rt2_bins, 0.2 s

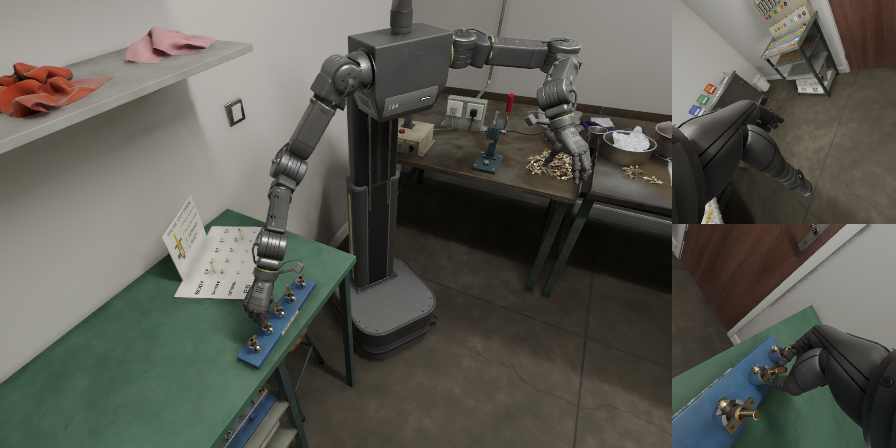R 412 -635 81, -7 -14 -99, 76 -65 3, 8, tips 13 25 105, 13 54 106, 6 37 58, -9 34 52, -18 33 47. L 524 220 316, 0 0 -100, -100 0 0, 81, tips 13 10 103, 18 -89 104, 3 -90 105, -11 -90 102, -24 -88 86. Base. Camera 1047 -675 880, -71 30 -64, 44 90 -6

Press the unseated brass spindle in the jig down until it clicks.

0 128 128 128 128 128 128 226 128 128 128 128 128 128 128 128 130 128 128 130 129 127 129 128 128 128 128 128 128 0 128 128 128 128 128 128 128 128 128 128 128 128 128 128 128 128 128 128
